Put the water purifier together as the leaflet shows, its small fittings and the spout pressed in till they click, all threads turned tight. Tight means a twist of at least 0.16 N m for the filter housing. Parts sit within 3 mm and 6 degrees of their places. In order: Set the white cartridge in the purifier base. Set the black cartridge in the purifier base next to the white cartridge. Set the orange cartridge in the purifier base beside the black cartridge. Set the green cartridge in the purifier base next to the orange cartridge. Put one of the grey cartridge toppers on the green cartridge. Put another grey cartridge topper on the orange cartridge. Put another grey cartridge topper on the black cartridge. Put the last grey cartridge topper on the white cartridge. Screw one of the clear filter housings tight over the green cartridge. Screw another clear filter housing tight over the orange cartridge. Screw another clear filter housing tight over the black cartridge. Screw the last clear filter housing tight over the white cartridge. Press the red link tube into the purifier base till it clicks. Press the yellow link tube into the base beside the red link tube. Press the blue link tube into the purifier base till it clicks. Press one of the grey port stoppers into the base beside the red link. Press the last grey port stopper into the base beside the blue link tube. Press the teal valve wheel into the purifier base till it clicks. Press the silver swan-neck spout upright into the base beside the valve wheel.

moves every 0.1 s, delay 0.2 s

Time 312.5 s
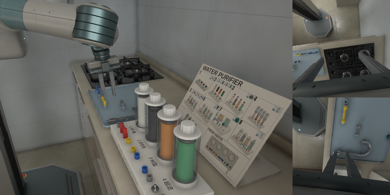C524 R452602497510599503592490538031e469517415 L378521636500600500461500592128e309488670

R472505562
R474509558
R479518546
R485527534
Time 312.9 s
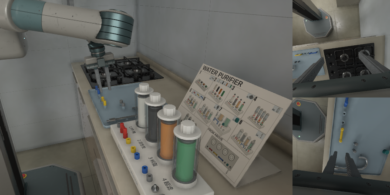C524 R445603515509600503592490538031e475522441 L378521636500600500461500592128e309488670

R490530519
R494528509
R497519503
hold
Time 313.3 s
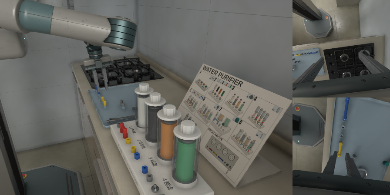C524 R440611526509600503592490538031e474530451 L378521636500600500461500592128e309488670

R500503500500500500500
hold
hold
hold
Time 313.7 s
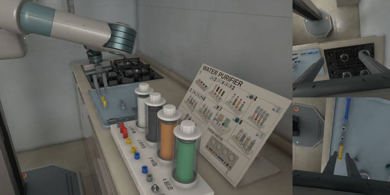C524 R439615527509600503592490538031e474532452 L378521636500600500461500592128e309488670

hold
hold
R500500498
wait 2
R500506497
R501512496501500500500
R501520496e498508496
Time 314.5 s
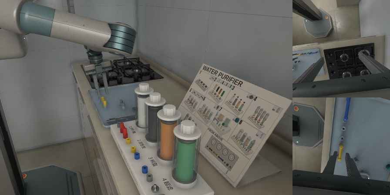C524 R440615527509600503592490538031e474532452 L378521636500600500461500592128e309488670

R500523496e497511497
R500521498
R500517499
hold
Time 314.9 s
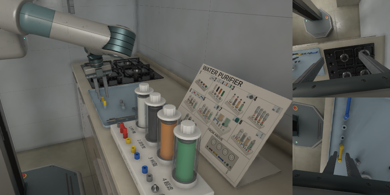C524 R440621526509600504592490538031e473535451 L378521636500600500461500592128e309488670

R499505499
hold
R499500499500500500470
hold
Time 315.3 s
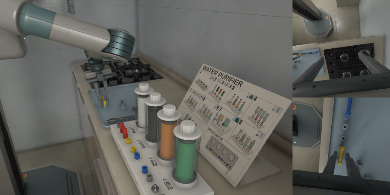C524 R440625526509600504592490538031e472537451 L378521636500600500461500592128e309488670

hold
hold
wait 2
R500488498
R500475497
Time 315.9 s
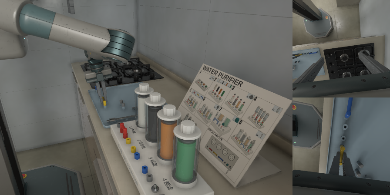C524 R440625526509600504592490538011e472537451 L378521636500600500461500592128e309488670

R502461494
R504454487
R510457474
R515465460e501470453
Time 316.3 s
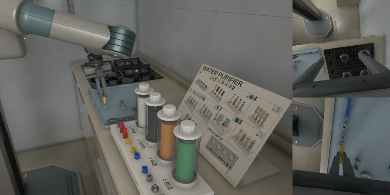C524 R441615525509599504592490538011e474531449 L378521636500600500461500592128e309488670

R521475446e495472437
R524481438e489475426
R526485433e482477420
R526486432e476478418
